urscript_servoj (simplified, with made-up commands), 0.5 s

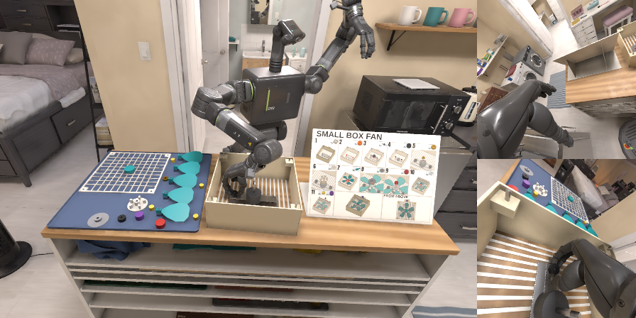R joints 109 43 -120 74 97 -111 163, 482 -397 37, 0 0 -100, -74 -67 0, 18, tips 14 30 124, 24 63 125, 6 63 125, -10 42 58, -22 41 52. L joints 18 136 47 105 133 -91 43, 262 239 442, 0 0 -100, -100 0 0, 96, tips 15 12 123, 21 -106 124, 4 -106 125, -13 -107 122, -28 -104 102. Torso joints 275. Base. Camera 1128 -680 640, -76 35 -55, 40 92 3
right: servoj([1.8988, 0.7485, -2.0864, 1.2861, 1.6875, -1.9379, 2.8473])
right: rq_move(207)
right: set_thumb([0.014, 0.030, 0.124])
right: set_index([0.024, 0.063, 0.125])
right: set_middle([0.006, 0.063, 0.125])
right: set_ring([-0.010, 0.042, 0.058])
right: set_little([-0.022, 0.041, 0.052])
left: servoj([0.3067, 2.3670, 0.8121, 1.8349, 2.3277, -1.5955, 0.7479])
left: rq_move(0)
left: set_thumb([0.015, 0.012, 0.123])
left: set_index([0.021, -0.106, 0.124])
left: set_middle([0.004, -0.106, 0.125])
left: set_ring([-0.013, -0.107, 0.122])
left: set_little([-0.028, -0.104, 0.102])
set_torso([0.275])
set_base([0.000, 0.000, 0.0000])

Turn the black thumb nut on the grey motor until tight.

right: servoj([1.8999, 0.7512, -2.0860, 1.2903, 1.6864, -1.9372, 2.8472])
right: rq_move(180)
right: set_thumb([0.013, 0.024, 0.125])
right: set_index([0.023, 0.069, 0.125])
right: set_middle([0.006, 0.069, 0.125])
right: set_ring([-0.010, 0.042, 0.057])
right: set_little([-0.021, 0.041, 0.053])
set_base([0.000, 0.000, 0.0001])
